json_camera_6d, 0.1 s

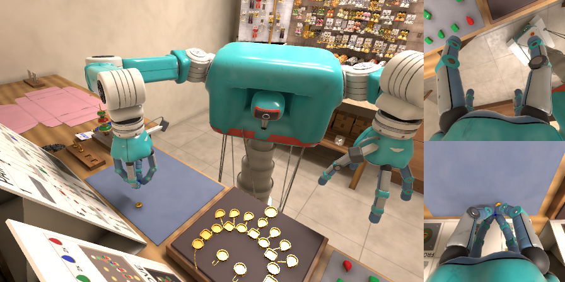R -168 88 542, -2 86 52, 9 52 -85, 8, tips 0 -9 123, 11 0 123, 0 12 123, -10 0 123. L 291 90 459, -3 85 53, -97 -16 20, 126, tips 0 73 123, 73 0 123, 0 -73 123, -73 0 123. Base. Camera 431, 3 -85 -53
{"right": {"position": [-0.168, 0.088, 0.542], "rotation": [0.996, -0.026, 0.091, 0.091, 0.516, -0.852], "gripper": 0.008, "thumb": [0.000, -0.009, 0.123], "index": [0.011, 0.000, 0.123], "middle": [0.000, 0.012, 0.123], "ring": [-0.010, 0.000, 0.123]}, "left": {"position": [0.291, 0.090, 0.459], "rotation": [-0.253, 0.510, -0.822, -0.967, -0.160, 0.198], "gripper": 0.126, "thumb": [0.000, 0.073, 0.123], "index": [0.073, 0.000, 0.123], "middle": [0.000, -0.073, 0.123], "ring": [-0.073, 0.000, 0.123]}, "base": [0.000, 0.000, 0.000]}

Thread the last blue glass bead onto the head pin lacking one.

{"right": {"position": [-0.199, 0.037, 0.567], "rotation": [0.996, -0.027, 0.090, 0.091, 0.520, -0.849], "gripper": 0.000, "thumb": [0.000, -0.003, 0.120], "index": [0.003, 0.000, 0.119], "middle": [0.000, 0.004, 0.119], "ring": [-0.001, 0.000, 0.119]}, "left": {"position": [0.291, 0.090, 0.460], "rotation": [-0.253, 0.509, -0.823, -0.967, -0.160, 0.199], "gripper": 0.126, "thumb": [0.000, 0.073, 0.123], "index": [0.073, 0.000, 0.123], "middle": [0.000, -0.073, 0.123], "ring": [-0.073, 0.000, 0.123]}, "base": [0.000, 0.000, 0.000]}
